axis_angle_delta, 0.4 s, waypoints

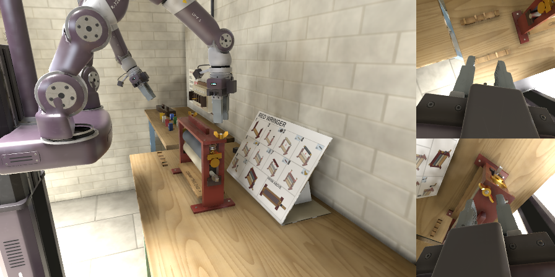R 481 -155 313, 2 0 -100, -72 -70 -1, 34. L 335 404 306, 49 -25 -84, -45 -89 1, 34. Base. Camera 184 -898 499, 31 90 -30, 95 -32 -1

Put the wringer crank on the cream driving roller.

right position: -0.1 0.0 0.0; rotation: 0.26 0.96 0.08 0.1
left position: -0.1 0.0 0.0
base: 0.3 -0.1 -0.7
